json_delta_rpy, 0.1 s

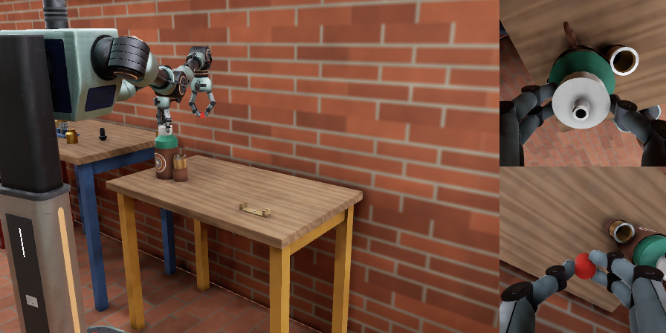R 668 -98 299, 0 0 -100, -35 94 0, 13, tips 0 -15 145, 12 15 145, -12 16 145. L 657 90 223, 1 0 -100, -60 -80 -1, 51, tips 0 34 145, 12 -35 146, -12 -34 146. Base. Camera -943 -1101 623, 86 42 -28, 44 -90 -1

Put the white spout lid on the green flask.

{"right": {"grip": 0.00}, "left": {"rotation": {"roll": -0.1, "pitch": -0.1, "yaw": -10.8}, "grip": 0.29}}
